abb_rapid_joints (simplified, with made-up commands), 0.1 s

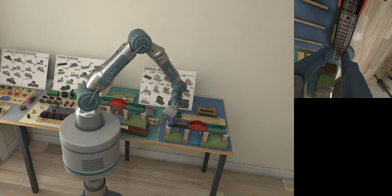R joints 87 37 107 -7 42 -149, 33 -503 142, -9 11 -99, -92 38 13, 30. Torso joints 248. Base. Camera -1202 -16 1102, 83 -21 -52, -22 -97 5
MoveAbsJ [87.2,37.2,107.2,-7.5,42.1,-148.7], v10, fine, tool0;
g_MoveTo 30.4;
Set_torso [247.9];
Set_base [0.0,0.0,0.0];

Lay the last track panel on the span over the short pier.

MoveAbsJ [87.3,37.6,107.1,-7.5,41.8,-148.7], v20, fine, tool0;
g_MoveTo 0.0;
Set_base [0.1,0.1,0.0];
